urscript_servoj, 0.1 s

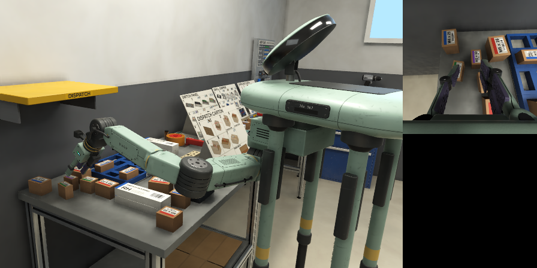R joints -98 95 77 87 89 62 -6, 707 495 100, 64 17 -75, 26 -97 0, 45. Torso joints 592. Base. Camera -405 926 553, 70 -67 -26, -68 -73 4
servoj([-1.7050, 1.6599, 1.3436, 1.5138, 1.5553, 1.0872, -0.0981])
rq_move(160)
set_torso([0.592])
set_base([0.000, 0.000, 0.0000])

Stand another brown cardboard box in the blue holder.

servoj([-1.6682, 1.6122, 1.3010, 1.3624, 1.4610, 1.1071, 0.1756])
set_base([0.000, 0.000, -0.0001])
